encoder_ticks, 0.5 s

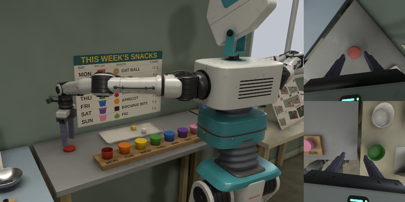R joints 111 67 -115 126 -86 81 -123, 361 -280 127, 0 0 -100, 0 -100 0, 75. L joints 90 65 -110 49 -77 75 -138, 469 623 54, 0 0 -100, 87 -50 0, 75. Torso joints 386. Base. Camera -777 772 633, 86 -41 -30, -43 -90 2
3313,2805,739,3480,1064,2966,649,75,3074,2790,800,2605,1174,2903,479,75,386,0,0,2048

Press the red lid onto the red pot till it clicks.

3313,2805,739,3480,1064,2966,649,75,3020,2772,805,2577,1195,2862,465,75,386,0,0,2048
